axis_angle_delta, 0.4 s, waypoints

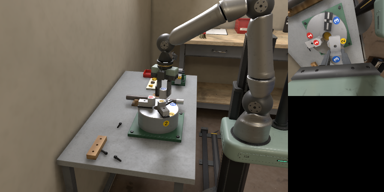R 20 -391 206, 0 0 -100, 26 97 0, 32. Base. Camera 1021 -273 677, -88 -18 -44, -20 98 0

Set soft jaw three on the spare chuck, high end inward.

position: -7.6 -0.9 -2.6; rotation: -0.02 0.03 -1.00 11.4; gripper: 0.0
base: 0.0 0.0 0.0
